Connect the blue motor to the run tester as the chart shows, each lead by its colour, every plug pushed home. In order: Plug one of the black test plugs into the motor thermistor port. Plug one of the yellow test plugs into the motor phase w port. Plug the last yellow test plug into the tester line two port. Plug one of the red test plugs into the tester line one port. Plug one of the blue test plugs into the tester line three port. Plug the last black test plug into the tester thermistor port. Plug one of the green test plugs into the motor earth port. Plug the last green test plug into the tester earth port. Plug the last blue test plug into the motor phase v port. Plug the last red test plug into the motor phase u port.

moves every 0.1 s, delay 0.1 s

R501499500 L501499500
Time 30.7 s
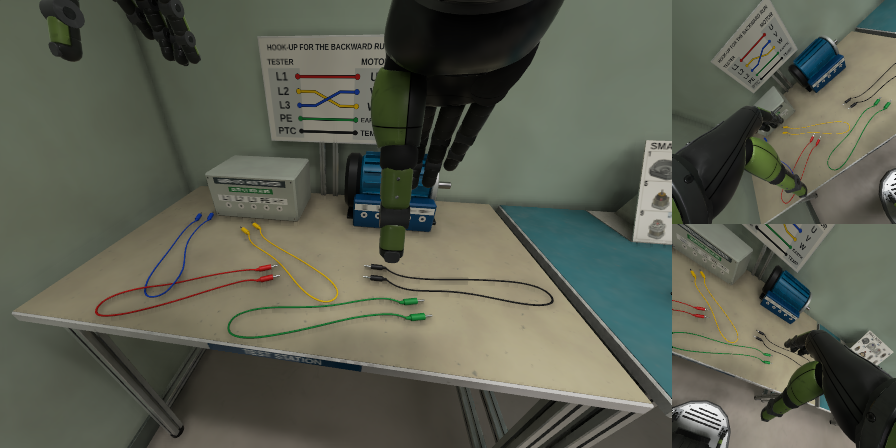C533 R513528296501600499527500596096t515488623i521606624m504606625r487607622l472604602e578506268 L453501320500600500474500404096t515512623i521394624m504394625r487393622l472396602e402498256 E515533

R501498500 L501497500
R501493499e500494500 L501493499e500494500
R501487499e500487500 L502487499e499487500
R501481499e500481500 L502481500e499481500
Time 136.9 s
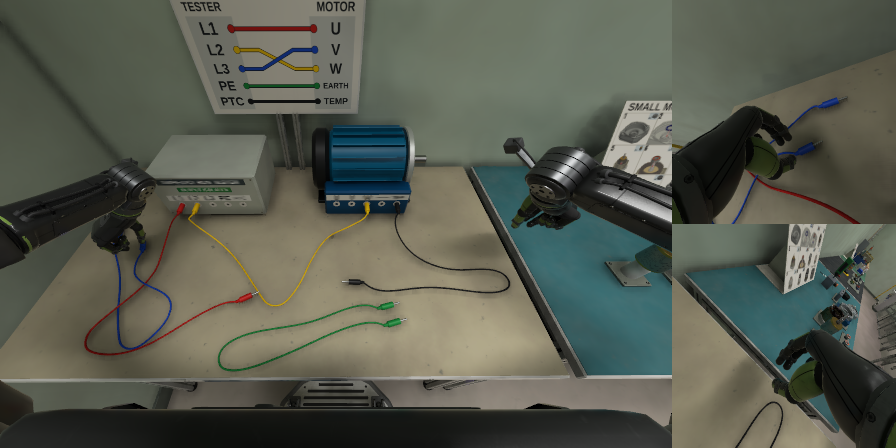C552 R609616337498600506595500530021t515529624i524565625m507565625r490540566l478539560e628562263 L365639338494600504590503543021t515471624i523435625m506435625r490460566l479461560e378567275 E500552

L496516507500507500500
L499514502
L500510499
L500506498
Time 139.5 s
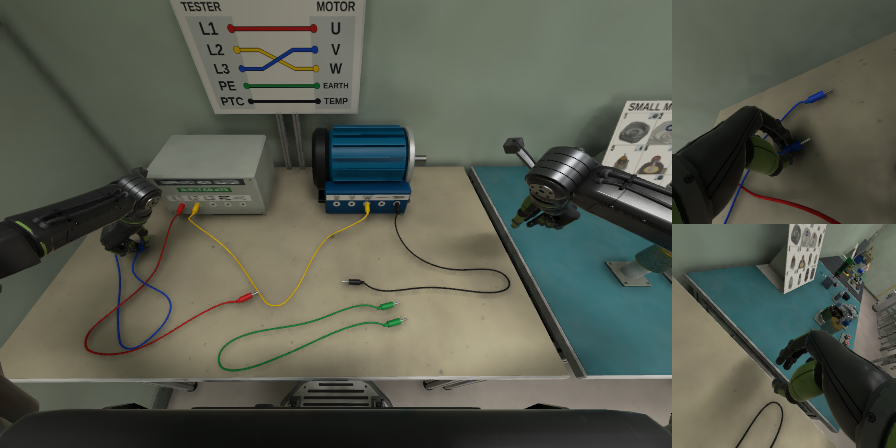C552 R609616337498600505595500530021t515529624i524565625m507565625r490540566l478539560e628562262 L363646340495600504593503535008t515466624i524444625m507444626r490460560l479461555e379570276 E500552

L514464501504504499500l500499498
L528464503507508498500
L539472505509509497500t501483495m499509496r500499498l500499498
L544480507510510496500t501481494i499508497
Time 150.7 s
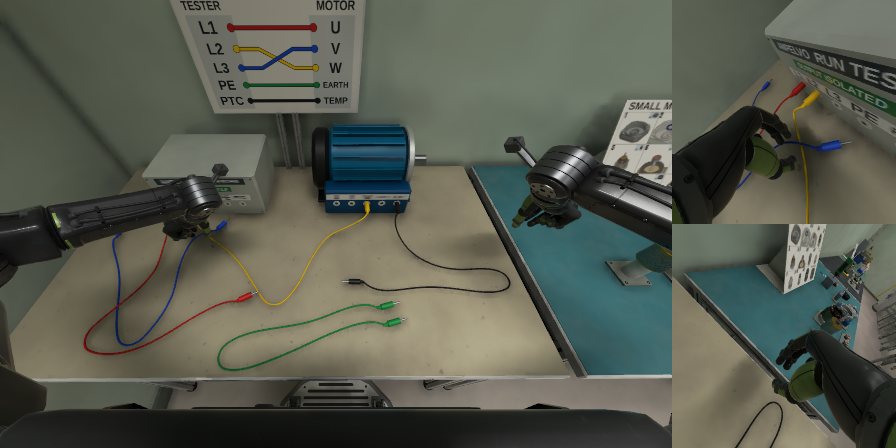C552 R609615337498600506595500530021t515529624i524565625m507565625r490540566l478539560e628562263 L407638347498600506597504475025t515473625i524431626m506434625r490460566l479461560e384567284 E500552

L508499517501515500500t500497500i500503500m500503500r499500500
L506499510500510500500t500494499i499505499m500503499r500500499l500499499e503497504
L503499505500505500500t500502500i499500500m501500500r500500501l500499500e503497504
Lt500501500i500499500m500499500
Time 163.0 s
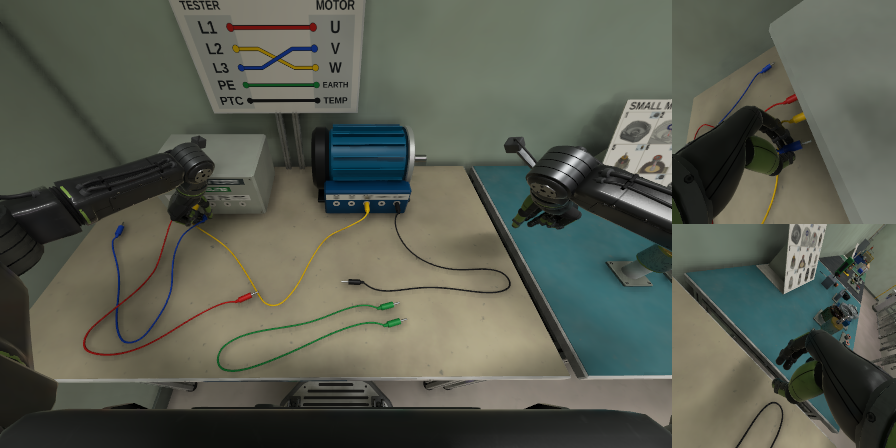C552 R609615337498600505595500530021t515529624i524565625m507565625r490540566l478539560e628562262 L407636355515597519598483509007t516466624i523443625m506444625r490457556l478458551e385567285 E500552

L500499480513504501500t501481493i498510496m500508496
L501499485510504500500t501480493m500509496
L501499491507503500500i498511496
L500499495t501486495i499508497m499506497
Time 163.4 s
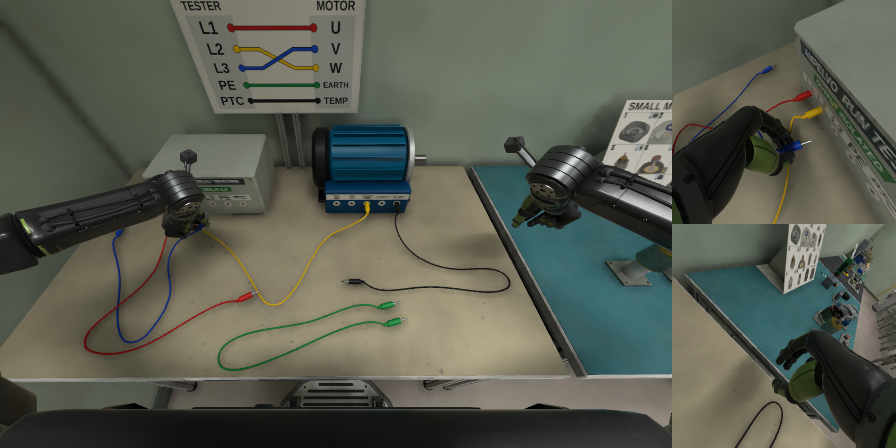C552 R609615337498600506595500530021t515529624i524565625m507565625r490540566l478539560e628562263 L407636350516593533598483501007t516465624i523443625m507444625r490457556l478458551e379567278 E500552

L500499497501500499500
hold
L499499499500500500500
hold
L500499499
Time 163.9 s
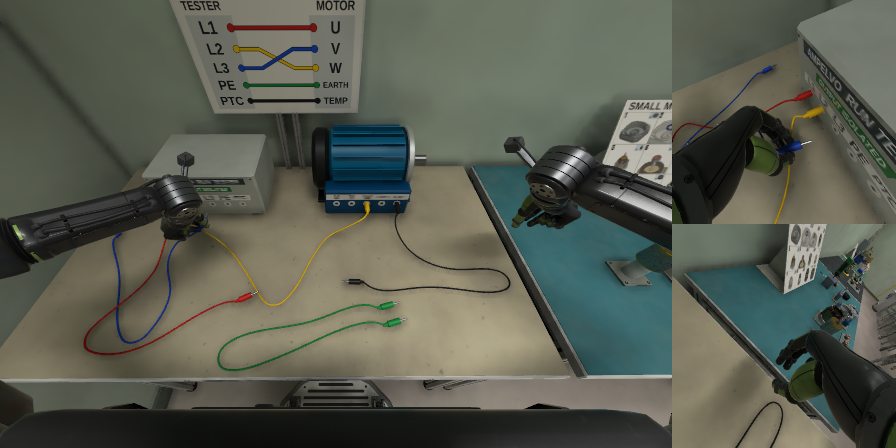C552 R609615337498600505595500530021t515529624i524565625m507565625r490540566l478539560e628562263 L407635349517592534598482500007t516466624i524443625m506444625r490457556l478458551e378567276 E500552

hold
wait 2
L500500506498498500500
L500501513497495499500
L501502517496494499500
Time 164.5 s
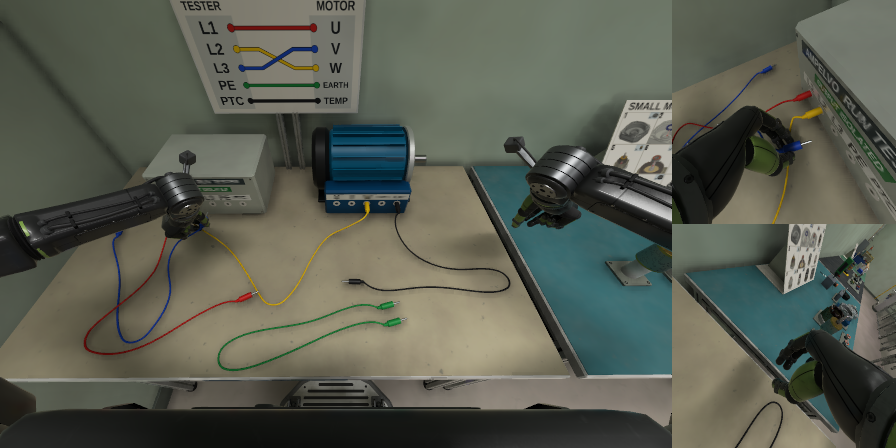C552 R609615337498600506595500530021t515529624i524565625m507565625r490540566l478539560e628562263 L407636351516593533598482503007t516466624i524443625m506444625r490457556l478458551e379567277 E500552

L500502517496495499500
L500500515497497500500
L500499511499498500500e510497513
L500499507e506496508
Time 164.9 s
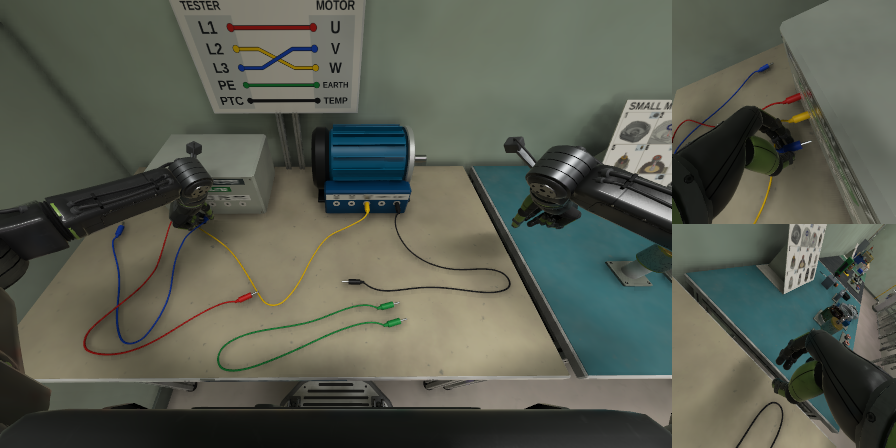C552 R609616337498600505595500530021t515529624i524565625m507565625r490540566l478539560e628562262 L407637358515595529598482510007t516466624i524443625m506444625r490457556l478458551e384569284 E500552

L499499504e505500506
L499499503500500500500e503501503
L499499503e503502503
L500499503
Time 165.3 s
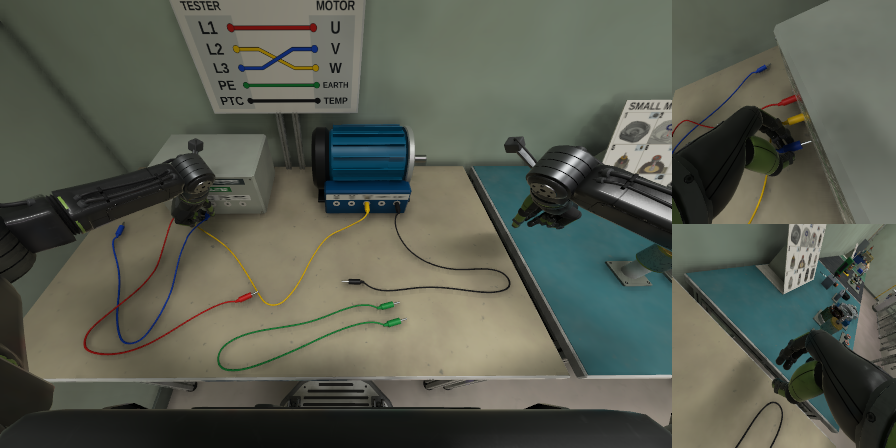C552 R609615337498600506595500530021t515529624i524565625m507565625r490540566l478539560e628562262 L407637361515595529598481511007t516466624i524443625m506444625r490457556l478458551e386568286 E500552

L500499502
Lt501485495m500507497
Lt501483494i498509497m500508496
Lt502481493i498510497m500509496
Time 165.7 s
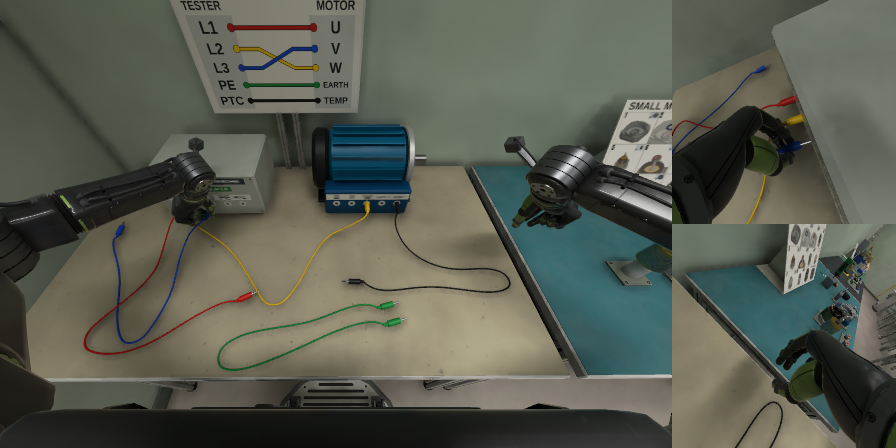C552 R609615337498600506595500530021t515529624i524565625m507565625r490540566l478539560e628562263 L407637361515595529598481511007t515465624i524443625m506444625r490457556l478458551e387568287 E500552

Lt502480493i498511497
hold
L501498498i497511496
L501498496500500500500
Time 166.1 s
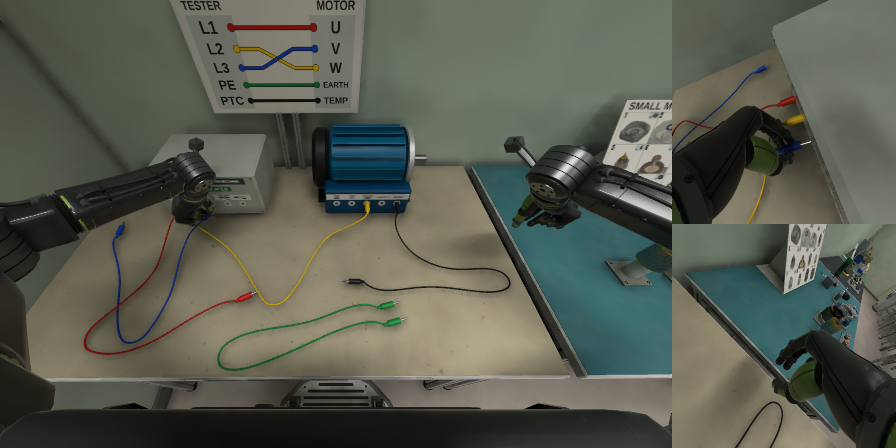C552 R609615337498600506595500530021t515529624i524565625m507565625r490540566l478539560e628562263 L407637361515595529598481511006t515465624i525443626m506444625r490457556l478458551e387568287 E500552

L500500497497499500500t502483494i497510496
L499501499495499499500t501486496i498508497m500507497
L499500500496500499500
L499499501
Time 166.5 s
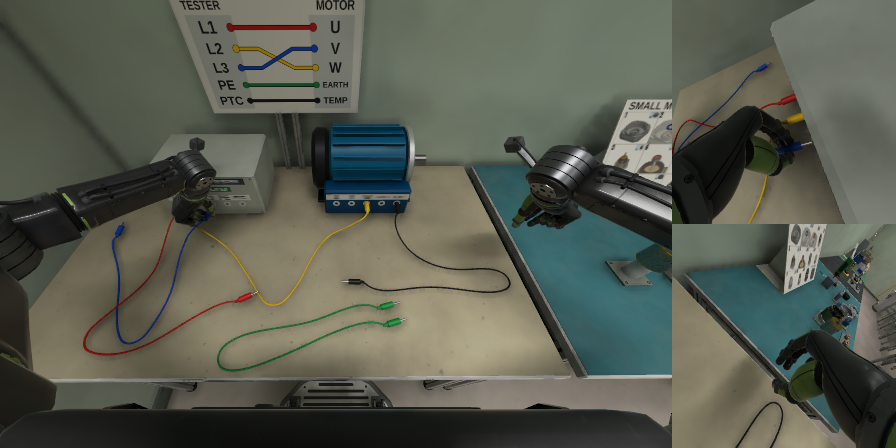C552 R609615337498600505595500530021t515529624i524565625m507565625r490540566l478539560e628562262 L407637361515596525597481513007t515466624i524443626m506444625r490457556l478458551e387568287 E500552

L499499502t501485495
L500499502
Lt502484495i498509497m499508497
Lt502482494i498510497m499509496
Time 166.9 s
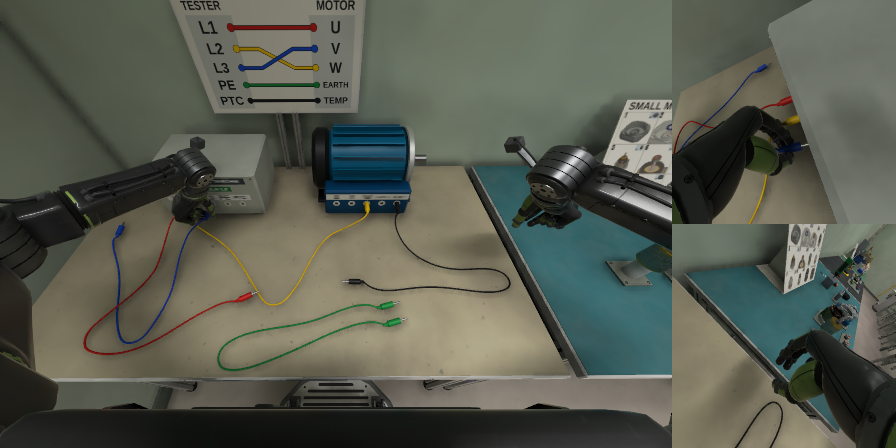C552 R609615337498600506595500530021t515529624i524565625m507565625r490540566l478539560e628562263 L407637361515596524597481513007t515466624i524443626m507443625r490457556l478458551e388568288 E500552

Lt502480493i498511496m499510495
Lt503479492m499511495
L500498500i498512495
L500498495500501501500
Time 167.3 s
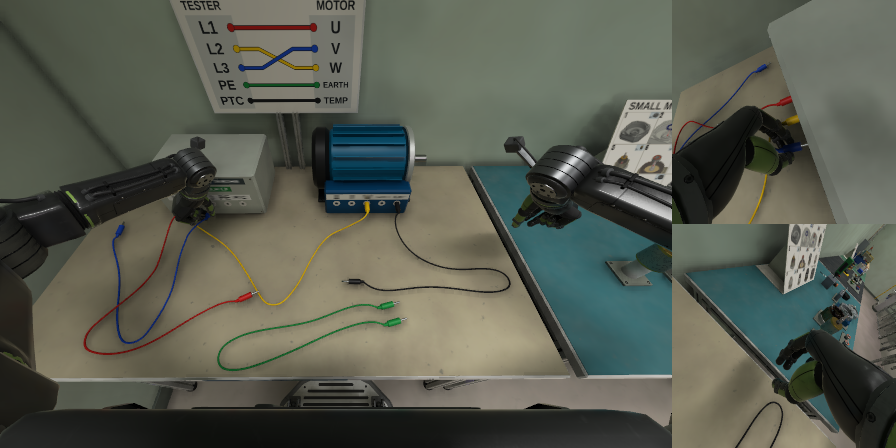C552 R609615337498600506595500530021t515529624i524565625m507565625r490540566l478539560e628562263 L407637361515596524597481513006t514465624i524444626m506444625r490457556l478458551e388568288 E500552

L500499488500502503500
L500501475500503505500t502482494i497509497m500509496
L500502464500505506500t502485495i497508497m500508496
L500505459500506507500e486499483
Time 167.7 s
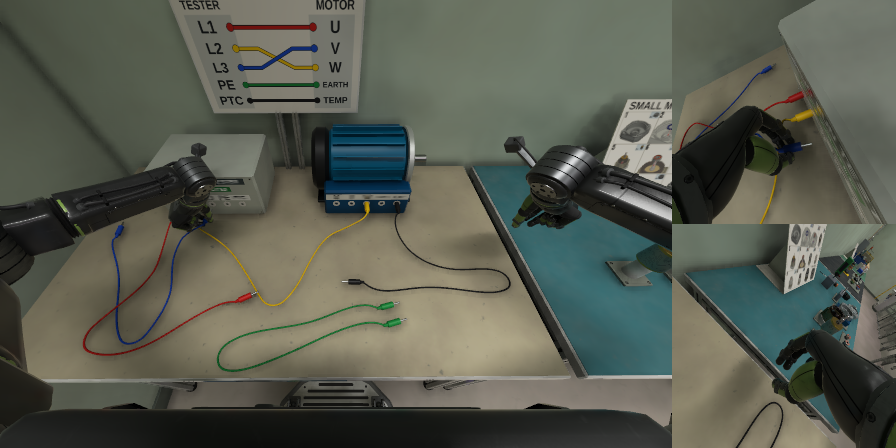C552 R609615337498600505595500530021t515529624i524565625m507565625r490540566l478539560e628562262 L407638354511597523599487509007t514466624i525444626m506444626r490457556l478458551e386568285 E500552

L500509458499506508500t502484495e488501484
L501512464499505507500t502482494i498510496m500509496e492503488
L501514471500504505500t502480493m500510495e495505491
L500512480500503504500t502482494m500509496e497503495
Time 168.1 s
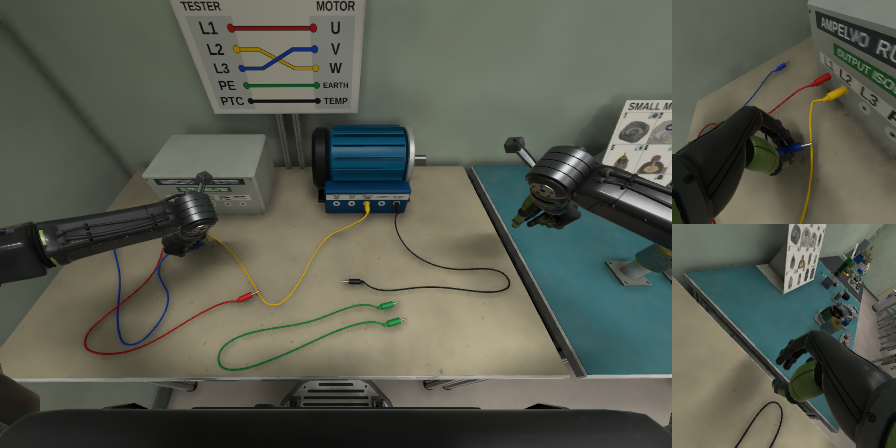C552 R609616337498600506595500530021t515529624i524565625m507565625r490540566l478539560e628562263 L407642338502598522600497501007t515466625i524444626m506444626r490457556l478458551e380569278 E500552

L500509487t502484495i498508497m499508496e499503498
L500505494500501501500
L500503497
hold
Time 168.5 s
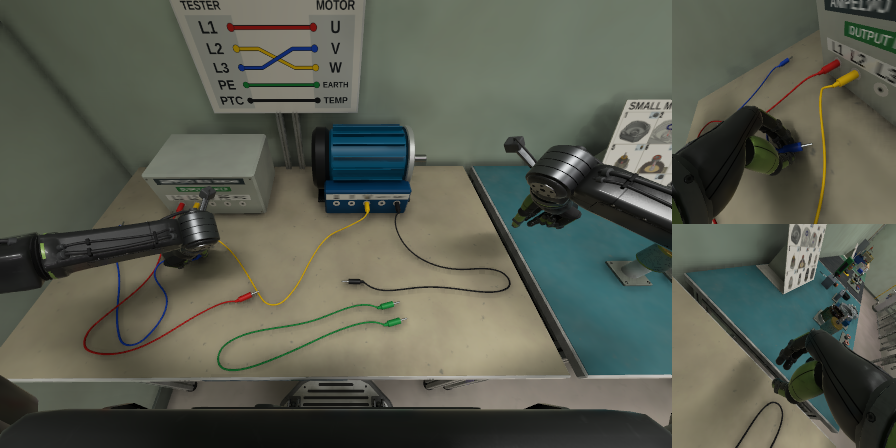C552 R609615337498600505595500530021t515529624i524565625m507565625r490540566l478539560e628562263 L407646333500598522600500498007t515466625i525444626m506444625r490457556l478458551e379570277 E500552

hold
hold
Lt502486496i498507498m500506497r500500501l500500501
Lt501493498i499501499m500500499r500501504l501502502
Lt501502500i499494500m500494500r500502509l500501504
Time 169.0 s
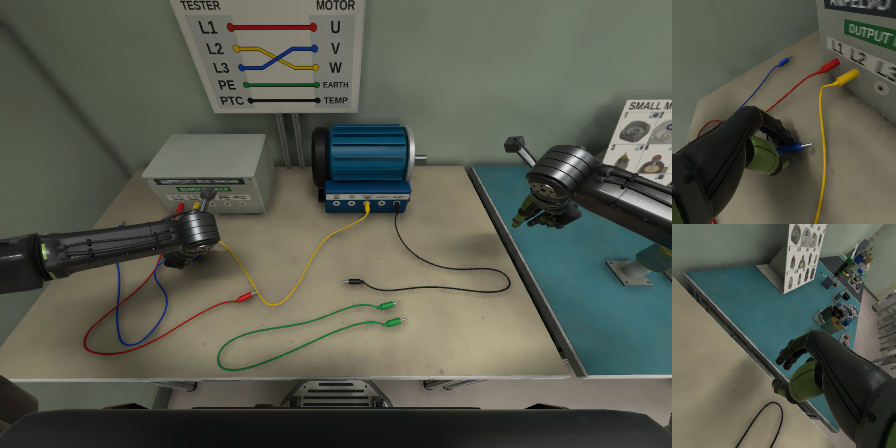C552 R609615337498600506595500530021t515529624i524565625m507565625r490540566l478539560e628562263 L407646333500598522600500498007t515466625i525444626m506444626r490457556l478458551e379570277 E500552

Lt500505500i500491500m500492500r500501506l500502505
Lt500506500i500492500m500492500r500501503l500501504
L499499499i500495500m500495500r500500502l500500502
Lt500502500i499499500m500499500l501500502
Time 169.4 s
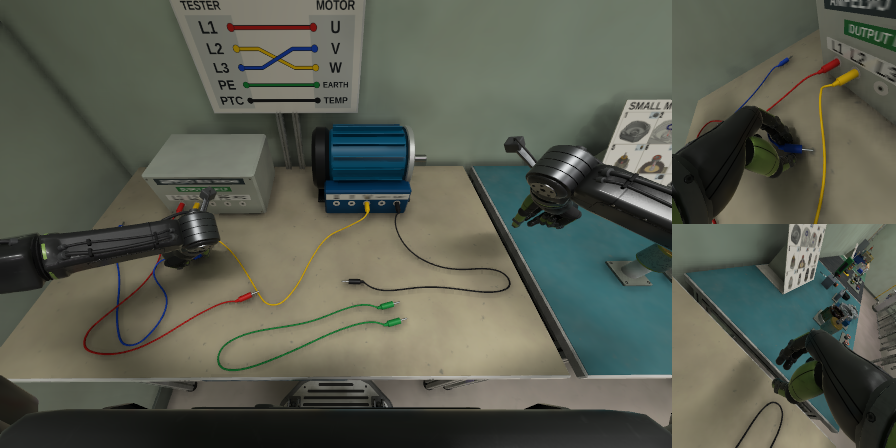C552 R609615337498600505595500530021t515529624i524565625m507565625r490540566l478539560e628562263 L407646333500598522600500498020t515471625i524435626m506435625r490459563l478461557e379570277 E500552

Lr500500502
Lr500500502
L500498499t500499500r500501501l500500502
L500497499
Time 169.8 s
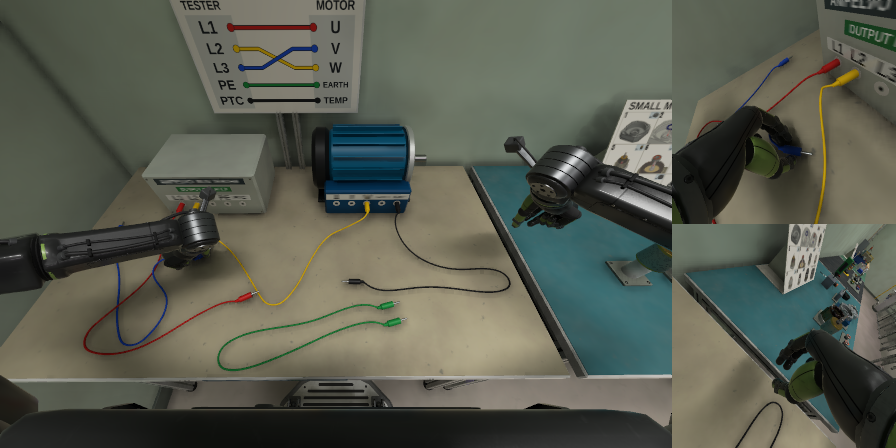C552 R609615337498600505595500530021t515529624i524565625m507565625r490540566l478539560e628562263 L407646333500598522600500498022t515472625i523435626m506435625r490459566l479461558e379570277 E500552

L500496499
L499493498498504501500
L498489497493511502500
L498487496491515503500
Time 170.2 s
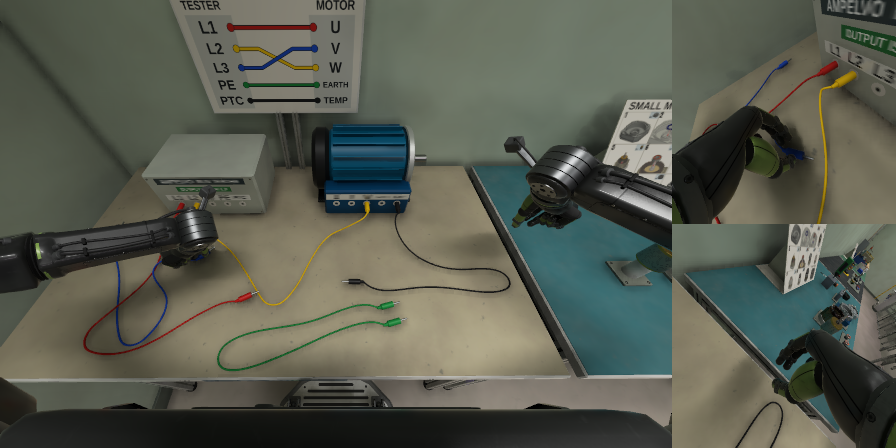C552 R609615337498600505595500530021t515529624i524565625m507565625r490540566l478539560e628562263 L407644333500598519600501493021t515471625i523435626m506435625r490460566l478461560e379569276 E500552

L499485495491515503500
L498487496493512503500
L499492498496507502500
L500496498498503501500
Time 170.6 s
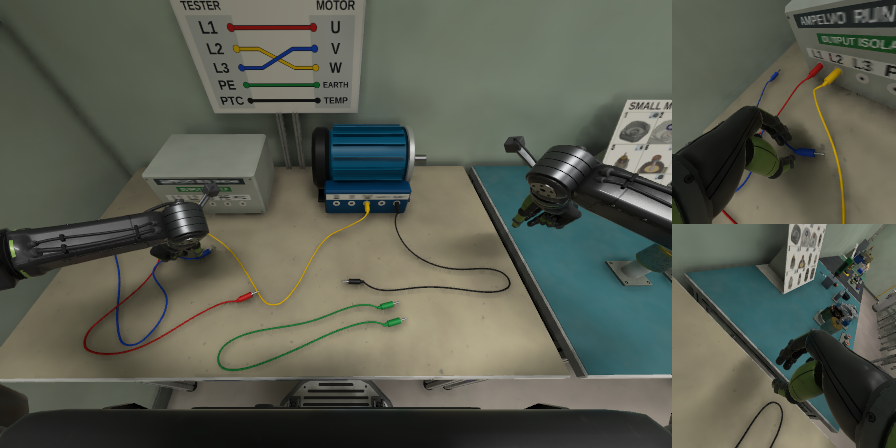C552 R609615337498600506595500530021t515529624i524565625m507565625r490540566l478539560e628562263 L406639331499600508596503474021t515471625i523435626m506435625r490460566l478461560e377566274 E500552

L500498499
hold
hold
hold
L500499499501504500500
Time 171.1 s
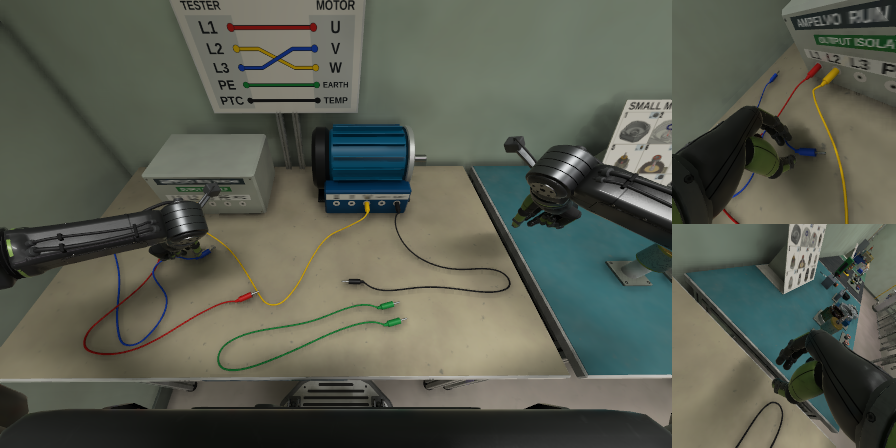C552 R609615337498600505595500530021t515529624i524565625m507565625r490540566l478539560e628562263 L406638331498600506596504472021t515471625i523435626m506435625r490460566l478461560e377565274 E500552

L499498499501508500500
L499497499500512500500
L499497500500515500500
L499498500500516500500
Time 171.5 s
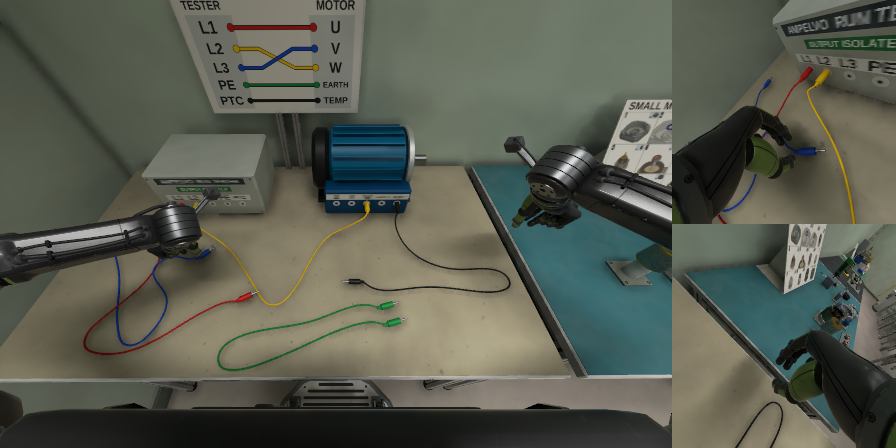C552 R609615337498600505595500530021t515529624i524565625m507565625r490540566l478539560e628562263 L406638331499600507591504459021t515471625i523435626m506435625r490460566l478461560e375565271 E500552

L499499500500516500500
L499500501500516500500
L499500500500515500500
L499500499501512500500
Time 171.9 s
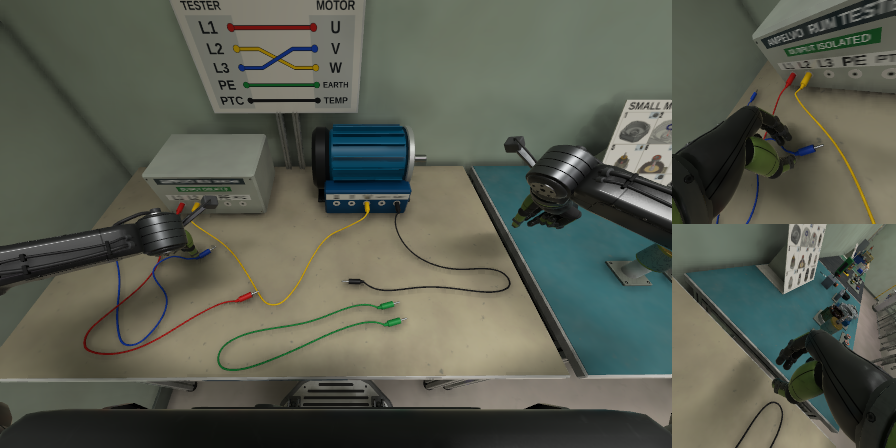C552 R609615337498600505595500530021t515529624i524565625m507565625r490540566l478539560e628562263 L406638332501600506577503436021t515471625i523435626m506435625r490460566l478460560e371563264 E500552

L499500499501509500500e496495492
L499500499500506500500
L500499500500503500500
hold
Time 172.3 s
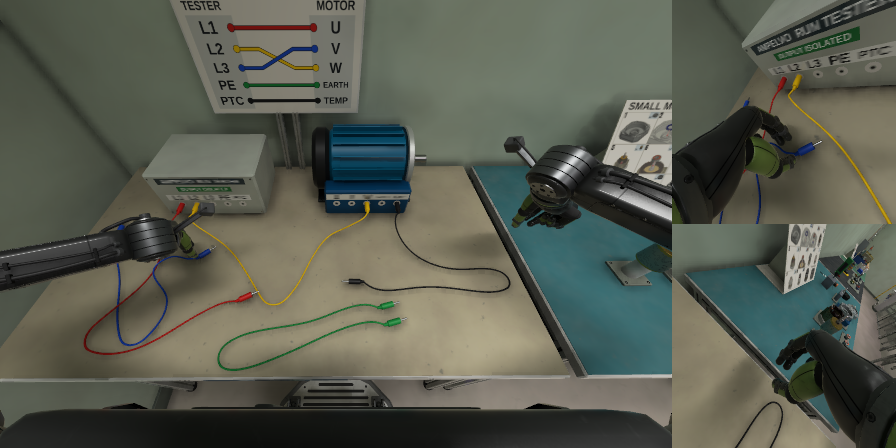C552 R609615337498600506595500530021t515529624i524565625m507565625r490540566l478539560e628562263 L405638332502600507570504429021t515471625i523435626m506435625r490460566l478460560e370562262 E500552

hold
hold
L505507503500502500500
L509515507500504500500
L507517506
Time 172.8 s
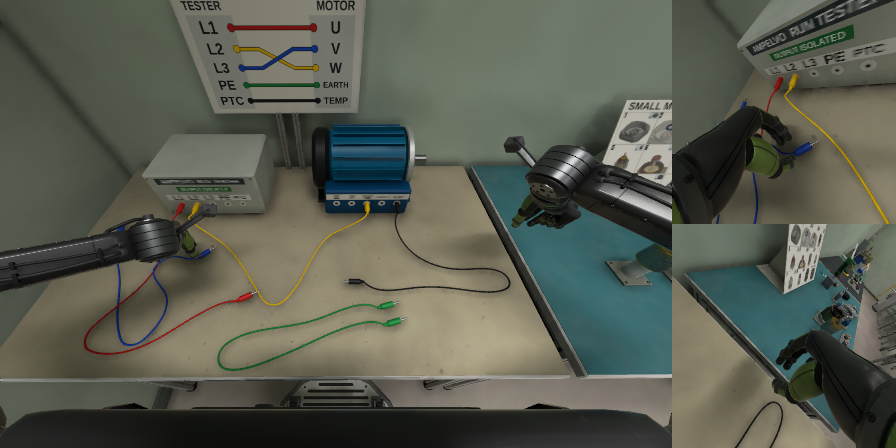C552 R609615337498600506595500530021t515529624i524565625m507565625r490540566l478539560e628562263 L407641333502600507569504428021t515471625i523435626m506435625r490460566l478461560e371562263 E500552

L503514502
L501510499
L500506498
L499504498
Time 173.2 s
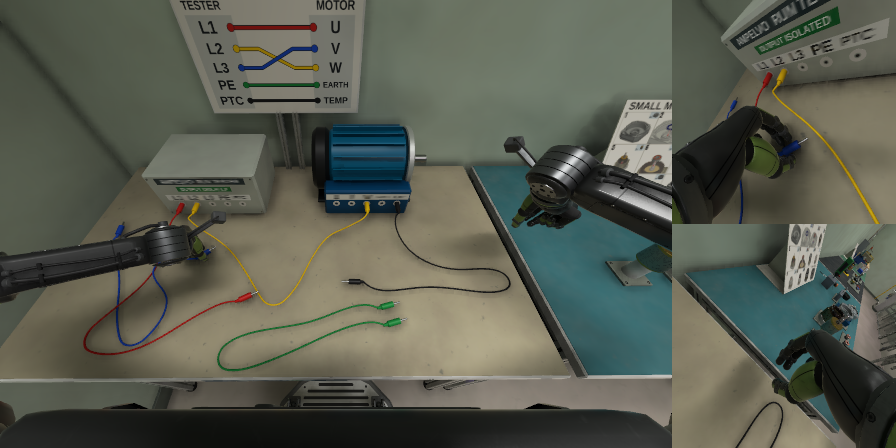C552 R609615337498600505595500530021t515529624i524565625m507565625r490540566l478539560e628562263 L408646334502600507568504427021t515471625i523435626m506435625r490460566l478460560e373565266 E500552

L500503499
hold
hold
Lt501501500
L499501499
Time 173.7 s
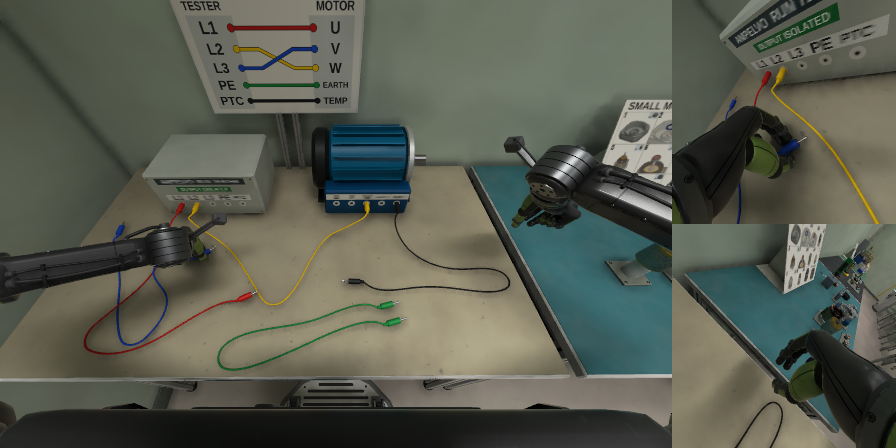C552 R609615338498600506595500530021t515529624i524565625m507565625r490540566l478539560e628562263 L408647334502600507568504427020t514471624i523435626m506435625r490460566l478460560e373566266 E500552

Lt501495500i500506500m500505500
L499500499t501495500
L498500499i500507500m500506500
Lt501494500i500507500m500506500
Lt500495500i500507500m500506500
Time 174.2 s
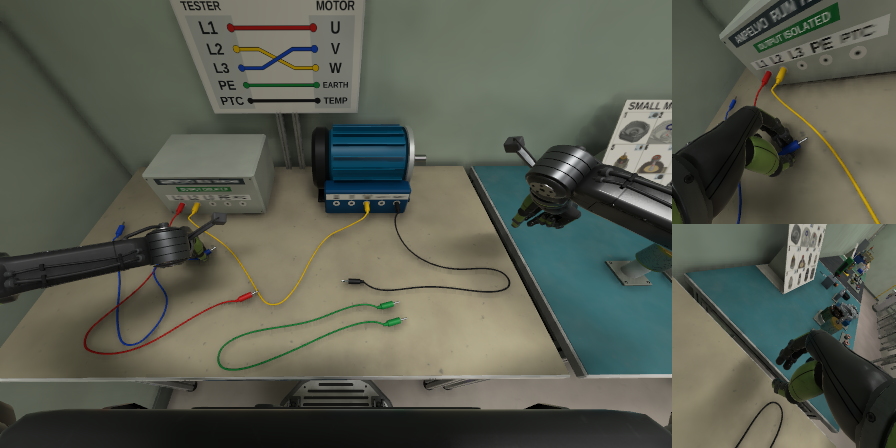C552 R609615337498600505595500530021t515529624i524565625m507565625r490540566l478539560e628562263 L408647334502600507568504427012t515468625i523440626m506440626r490460566l478460560e372566266 E500552

Lt500498499i500503499m500501499
Lt501492497i499505498m500503498l501500499
Lt501485495i498507497m499505497r500500497l501500497
Lt502480493i498509496m499508496
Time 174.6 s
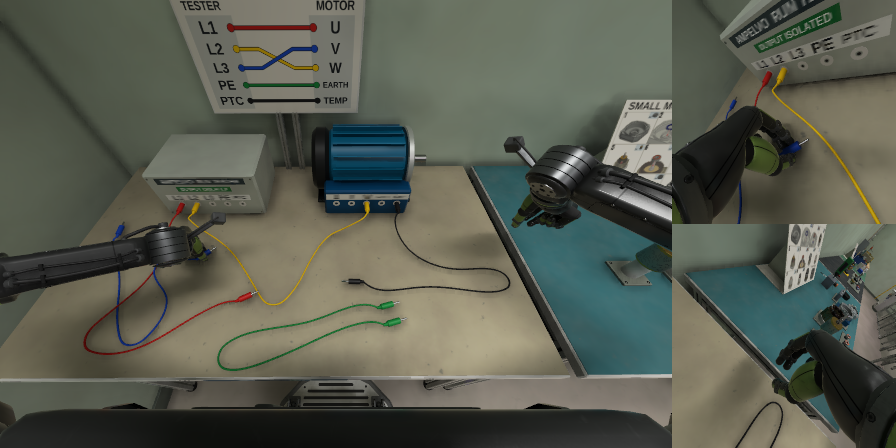C552 R609615337498600505595500530021t515529624i524565625m507565625r490540566l478539560e628562263 L408647334502600507568504427010t515468625i524443626m507442625r490460566l479461560e372565266 E500552

Lr500500497
Li498510496r500500497l500500498
Lt502482494l500500498
Lr500500497l500500498
L499499499t502481493i498511496m500509496r500500497l501499498
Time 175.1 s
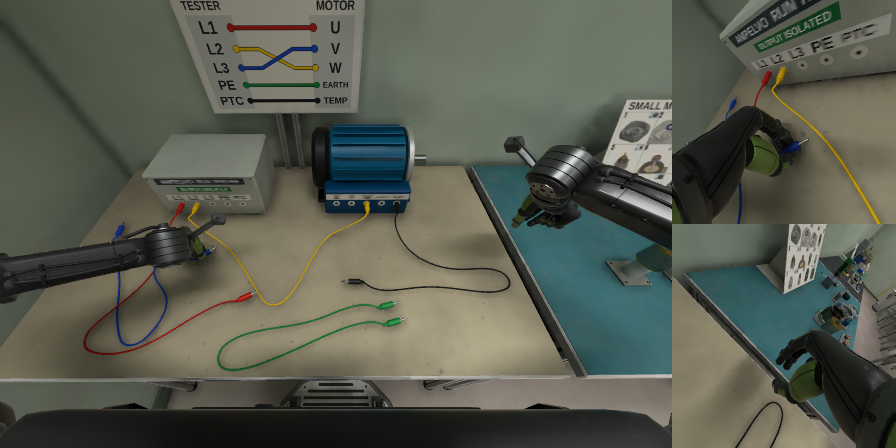C552 R609615337498600506595500530021t515529624i524565625m507565625r490540566l478539560e628562263 L408647334502600507568504427008t515466624i524443626m506443625r490460561l479460555e372566266 E500552

L499494499t502480493l501499498
L499487499t502479493r500499497l500499498
L500476499i498511496l500500498
L500469500501499499500
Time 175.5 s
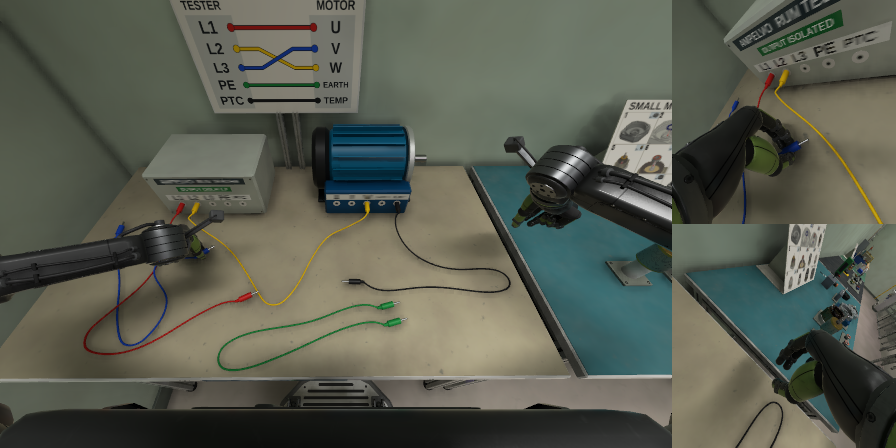C552 R609615337498600505595500530021t515529624i524565625m507565625r490540566l478539560e628562263 L408644334502600507568504427008t515466624i524444626m507443625r491460558l479459553e372565265 E500552

L500473501501494497500r499499499l500499499
L500481504501487494500e501494504
L499486506501484493500e503495508
L498488508502484493500r500498499e504496509
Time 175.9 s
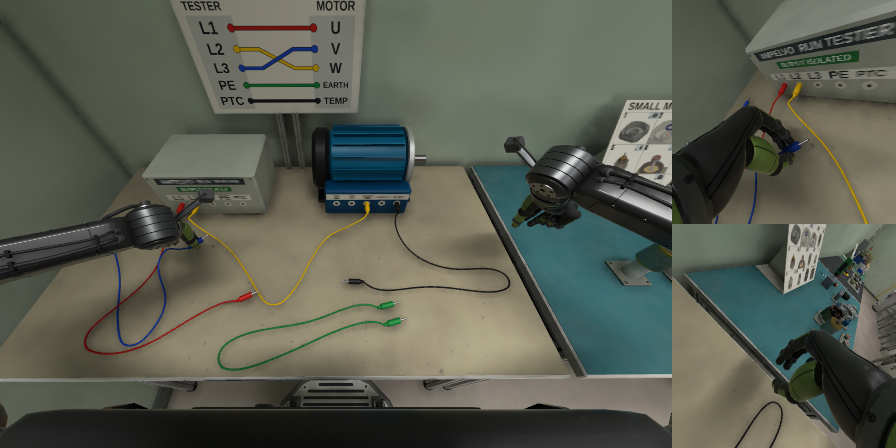C552 R609615337498600506595500530021t515529624i524565625m507565625r490540566l478539560e628562263 L408634336507599509577500436008t515466624i524444626m507443625r490459557l478458551e371562264 E500552

L499490510502483493500
L499491511502483494500
L499494512503483494500
L500498512504483494500
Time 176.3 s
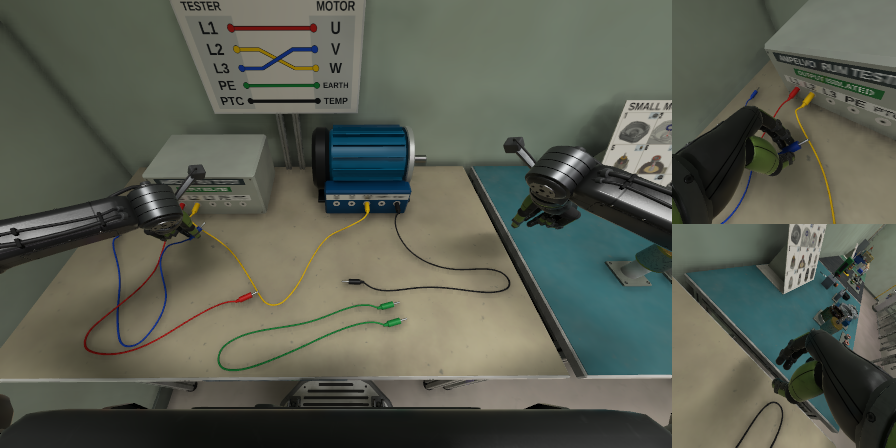C552 R609616337498600505595500530021t515529624i524565625m507565625r490540566l478539560e628562263 L407630341514598515590494457008t515466624i524444626m507443625r490457556l478458551e373561268 E500552

L499502512504483494500
L499505511504484494500
L499508510505483495500
L499510508505483495500
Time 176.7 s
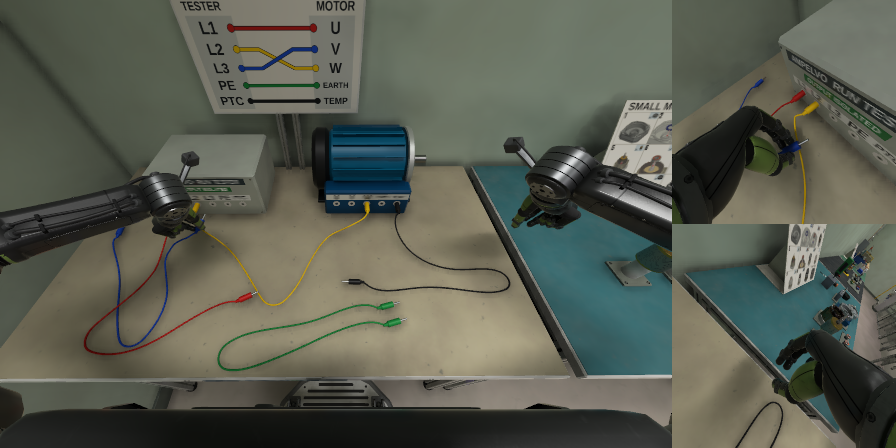C552 R609616337498600505595500530021t515529624i524565625m507565625r490540566l478539560e628562263 L407631347517595525597487481008t515466624i524444626m507443625r490457556l478458551e376563272 E500552

L500509505505486496500
L500507503504490497500
L500504501502494498500
L500501499501497499500
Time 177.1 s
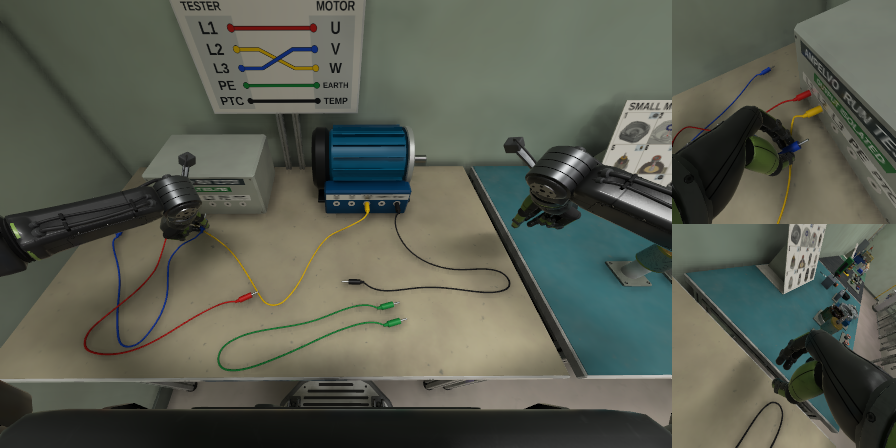C552 R609616337498600505595500530021t515529624i524565625m507565625r490540566l478539560e628562262 L407635349517593534598483499008t515466624i524444626m507443625r490457556l478458551e378566276 E500552

Lt503479492l500500499
hold
hold
hold
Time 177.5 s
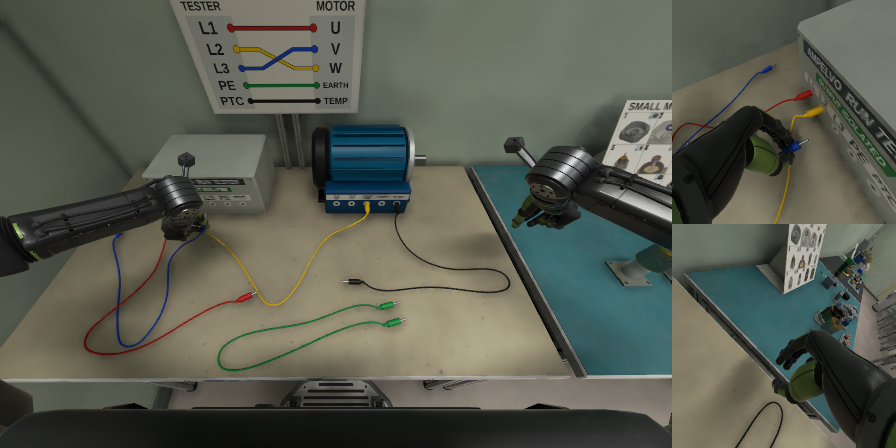C552 R609616337498600506595500530021t515529624i524565625m507565625r490540566l478539560e628562262 L407636349517592534598482500008t515466624i524443626m507443625r490457556l478458551e378566276 E500552

hold
L499500508493500500500e508496513
L498501517485500500500
L499500522483501500500
L499500522484501500500
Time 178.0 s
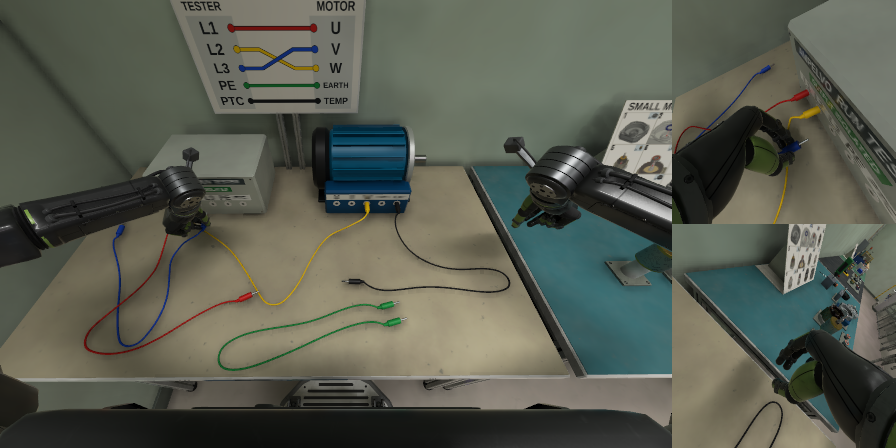C552 R609615337498600506595500530021t515529624i524565625m507565625r490540566l478539560e628562263 L407636354517596521598482503008t515466624i524443626m507443625r490457556l478458551e384565285 E500552

L499499518488501500500
L499498513494501500500
L499498507498500500500
L499499504
